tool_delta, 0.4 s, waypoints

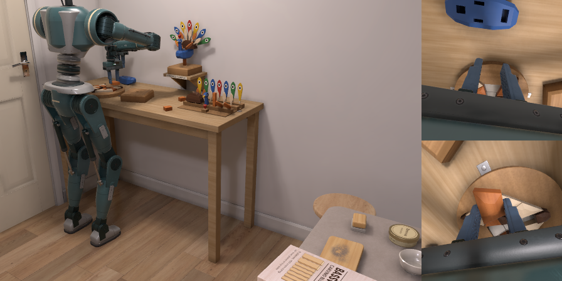R -589 558 2460, 0 100 -2, -71 -1 -70, 38. L -582 501 2666, 0 100 0, 76 0 -65, 31. Base. Camera 643, 0 36 93, 100 0 0

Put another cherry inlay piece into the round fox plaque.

R410493512501499478498 L500500500
